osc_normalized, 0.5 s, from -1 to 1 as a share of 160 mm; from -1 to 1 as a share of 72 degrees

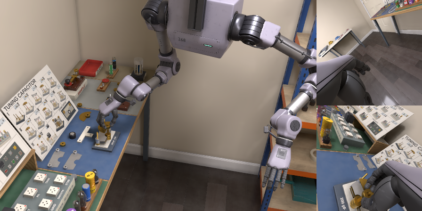R 325 -313 104, 4 -3 -100, 78 -62 5, 19, tips 15 30 124, 22 64 125, 5 65 125, -12 43 56, -28 40 51. L 328 449 126, 0 0 -100, -100 0 0, 96, tips 15 12 123, 26 -105 124, 5 -106 125, -16 -106 122, -40 -102 103. Base. Camera 1492 469 1158, -76 -34 -56, -43 90 4

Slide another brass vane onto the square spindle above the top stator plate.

[0.001, 0.003, -0.214, 0.000, 0.000, 0.000, 0.91, -0.005, -0.028, 0.008, 0.000, 0.014, 0.001, 0.000, 0.013, 0.004, 0.000, 0.000, 0.000, 0.000, 0.000, 0.000, 0.000, 0.000, 0.000, 0.000, 0.000, 0.000, -1.00, 0.000, 0.000, 0.000, 0.000, 0.000, 0.000, 0.000, 0.000, 0.000, 0.000, 0.000, 0.000, 0.000, 0.000, 0.000, 0.000, 0.000, 0.000]
